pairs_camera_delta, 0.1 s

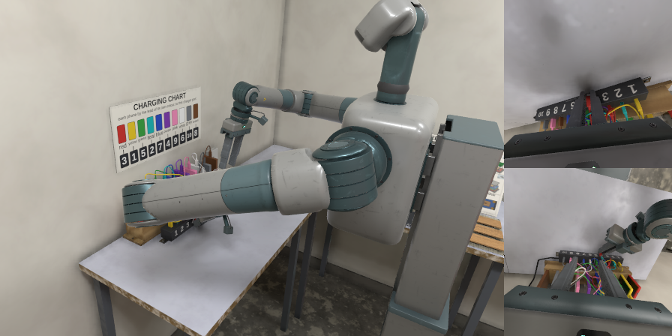R -88 -16 1228, -26 89 37, -48 21 -85, 52. L -195 201 1255, -49 41 77, -77 22 -60, 11. Base. Camera 733, 6 -91 -41

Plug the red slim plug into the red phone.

R: position x=-1 y=+17 z=-18 rotation rx=-5.2 ry=-1.1 rz=+0.5 | L: position x=+10 y=-10 z=-18 rotation rx=-0.2 ry=+0.6 rz=-0.1 grip=-11 | base forward=+0 left=+0 turn_left=+0.0
